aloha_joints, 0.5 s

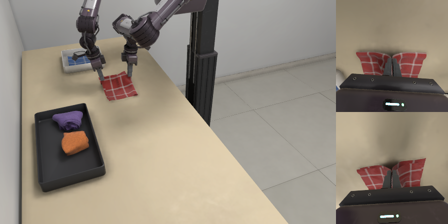R joints 81 -2 -122 62 -61 16 -18, 464 10 62, -17 1 -98, -7 -100 0, 3. L joints 58 21 -98 105 -76 -41 167, 320 23 62, 12 -1 -99, 7 100 0, 3. Torso joints 847. Base. Camera 632 1336 803, -30 -75 -60, -93 37 0
[1.010, 0.359, -1.713, 1.829, -1.330, -0.718, 2.923, 0.02, 1.420, -0.036, -2.125, 1.077, -1.068, 0.275, -0.323, 0.03, 0.847, 0.000, 0.000, 0.000]

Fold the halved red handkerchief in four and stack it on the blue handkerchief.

[1.021, 0.355, -1.715, 1.832, -1.338, -0.710, 2.925, 0.03, 1.423, -0.034, -2.119, 1.078, -1.072, 0.276, -0.312, 0.03, 0.847, 0.000, 0.000, 0.000]
